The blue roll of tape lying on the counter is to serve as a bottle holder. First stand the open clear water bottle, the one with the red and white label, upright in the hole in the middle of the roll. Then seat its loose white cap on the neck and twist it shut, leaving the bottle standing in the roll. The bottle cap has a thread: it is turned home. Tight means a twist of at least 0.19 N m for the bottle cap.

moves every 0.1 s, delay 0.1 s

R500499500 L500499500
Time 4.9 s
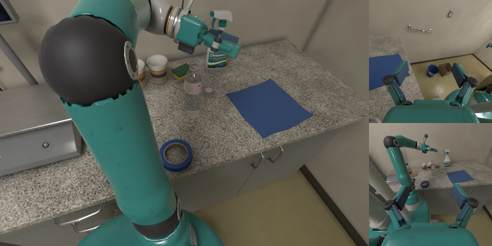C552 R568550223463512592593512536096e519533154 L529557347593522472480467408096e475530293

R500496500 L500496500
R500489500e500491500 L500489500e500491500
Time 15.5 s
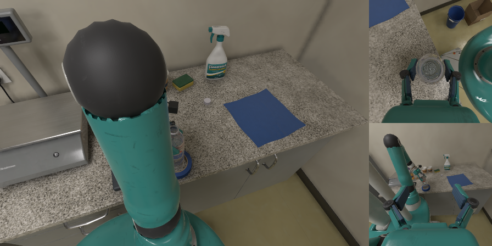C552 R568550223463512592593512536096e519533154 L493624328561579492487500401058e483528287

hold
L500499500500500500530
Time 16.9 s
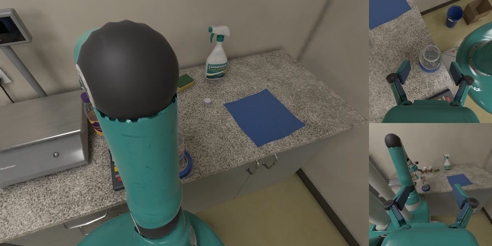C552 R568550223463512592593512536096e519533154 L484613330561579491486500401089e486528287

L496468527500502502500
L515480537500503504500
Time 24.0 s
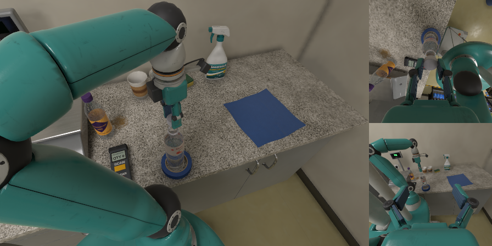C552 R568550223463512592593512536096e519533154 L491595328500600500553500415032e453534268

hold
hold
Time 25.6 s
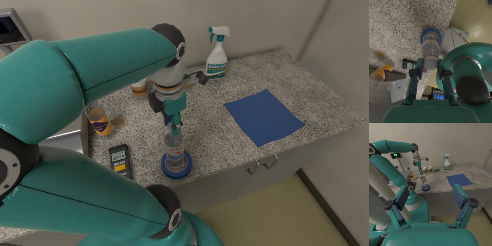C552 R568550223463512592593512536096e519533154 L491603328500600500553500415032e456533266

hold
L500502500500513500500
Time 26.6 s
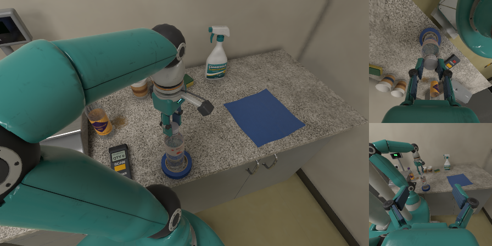C552 R568550223463512592593512536096e520533155 L491603329500600500437500422032e456533267

L500504499500558500500
L500504499500558500500
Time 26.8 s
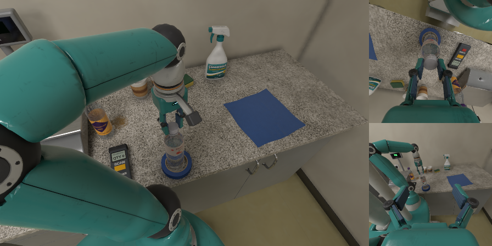C552 R568550223463512592593512536096e519533155 L491604329500600500410500457032e456533267

L500504499500559500500
L500504499500559500500
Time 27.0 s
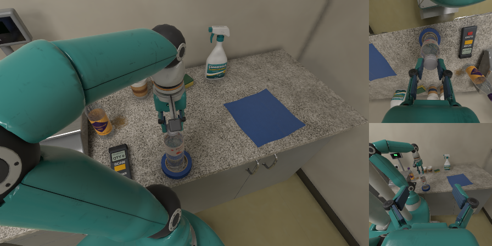C552 R568550223463512592593512536096e519533155 L491604329500600500400500499032e456533267

L500504499500558500500
L500505499499558501500
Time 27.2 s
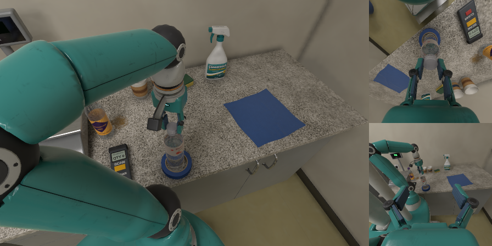C552 R568550223463512592593512536096e519533155 L491604329500600501409500542032e456533267

L500505499499555501500
L500506499499542500500
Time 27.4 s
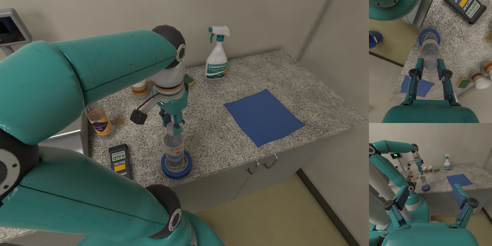C552 R568550223463512592593512536096e519533155 L491604329500600501436499577032e456533267

L499506499499528500500
L500499501500500500500
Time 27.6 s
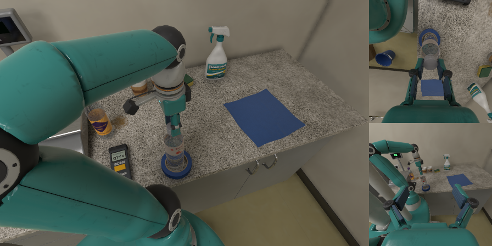C552 R568550223463512592593512536096e519533155 L491604329500600501464499593032e456533267

L500499501
hold
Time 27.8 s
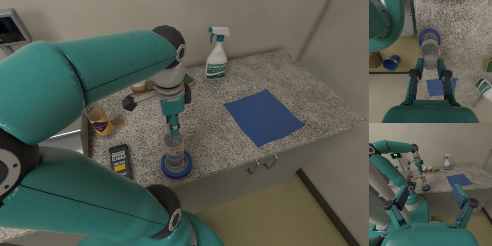C552 R568550223463512592593512536096e519533155 L491604329500600501467499595032e455533267

hold
hold
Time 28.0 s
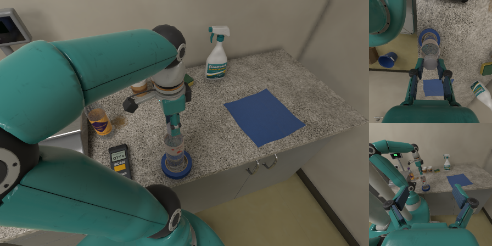C552 R568550223463512592593512536096e519533154 L491604329500600501464499593032e456533267

hold
hold
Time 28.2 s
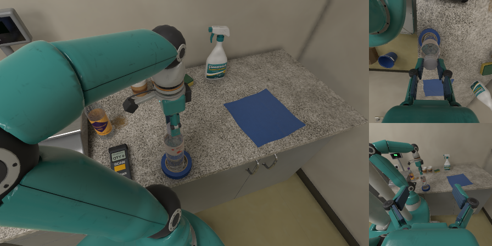C552 R568550223463512592593512536096e519533154 L491604329500600501464499593032e456533267

hold
hold
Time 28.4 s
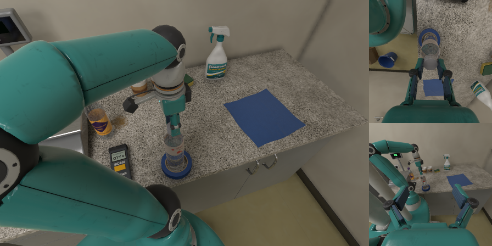C552 R568550223463512592593512536096e519533154 L491604329500600501464499593032e456533267

hold
hold
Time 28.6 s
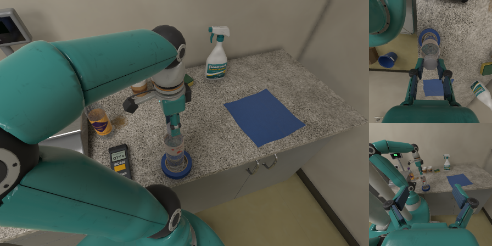C552 R568550223463512592593512536096e519533154 L491604329500600501464499593032e456533267

L500501500500506500500
L500502500500512500500
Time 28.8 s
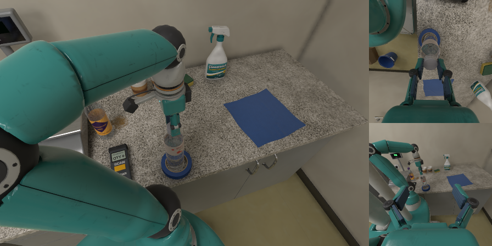C552 R568550223463512592593512536096e519533154 L491604329500600501464499593032e456533267

L499505500500520500500
L499507500500529500500
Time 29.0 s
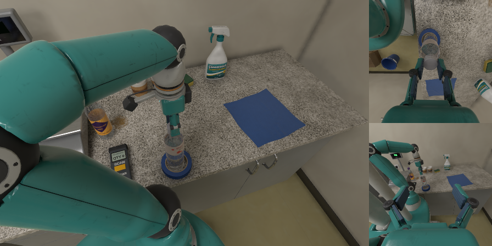C552 R568550223463512592593512536096e519533155 L491604329500600501473499596032e456533267

L499509499500536501500
L499511500500541501500
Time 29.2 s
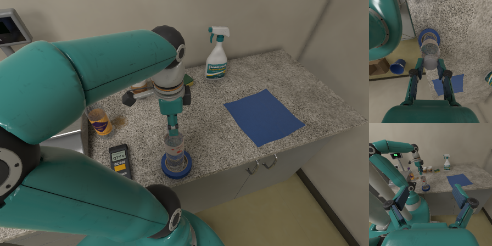C552 R568550223463512592593512536096e519533155 L491604329501600502493498600032e456533267

L499513500499544501500
L499514500499545502500
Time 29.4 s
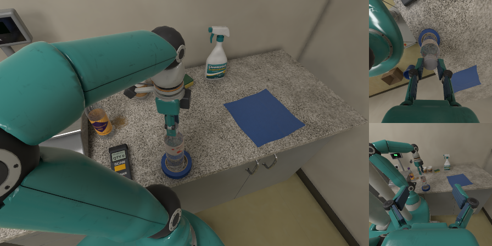C552 R568550223463512592593512536096e519533155 L491604329501600502524498597032e456533267

L499514500500544502500
L499514501500542501500
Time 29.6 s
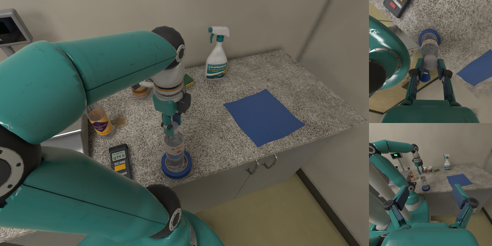C552 R568550223463512592593512536096e519533155 L491604329501600502554498584032e456533267

L499513501499539501500
L500510500499536502500
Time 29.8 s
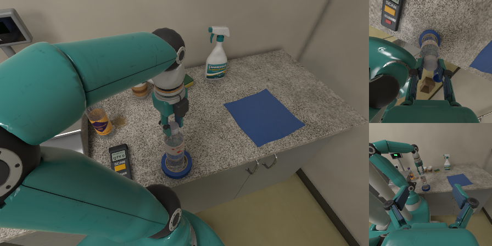C552 R568550223463512592593512536096e520533155 L491605329501600502578498563032e456533267

L500509500500531501500
L500508500500527500500
